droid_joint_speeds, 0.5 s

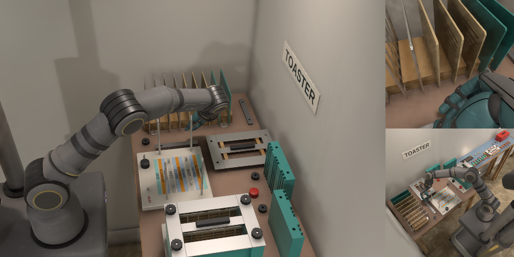R joints -5 44 27 77 14 57 -14, 456 291 77, -61 12 -78, 63 67 -39, 8, tips 13 29 105, 17 50 105, 4 49 105. Torso joints 531. Base. Camera 275 -780 1009, 13 75 -65, 99 -17 0

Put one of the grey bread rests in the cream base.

[-0.01, 0.08, -0.01, 0.01, -0.01, -0.08, -0.04, 0.90, 0.000, 0.000, 0.000, 0.000, 0.000, 0.000, 0.000, 0.000, 0.000, 0.000, 0.000, 0.000, 0.000]
